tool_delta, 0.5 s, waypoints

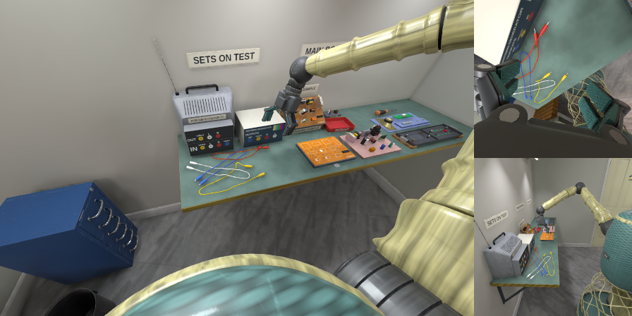R 166 430 621, -28 95 -15, 61 6 -79, 109. Camera 615, 0 70 71, 100 0 0

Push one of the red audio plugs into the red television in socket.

R455469578495540499436
